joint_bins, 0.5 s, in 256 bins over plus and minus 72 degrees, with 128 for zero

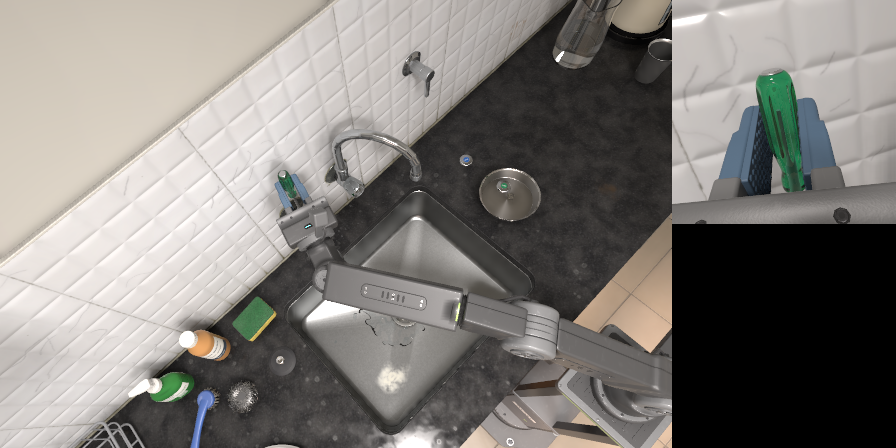R joints -32 52 41 67 -51 -72, 679 243 1247, 92 -27 27, -27 -96 -1, 21. Camera 290 356 1914, 37 -17 -91, -67 -73 -14

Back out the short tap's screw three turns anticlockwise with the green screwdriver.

137 113 162 56 158 207 0
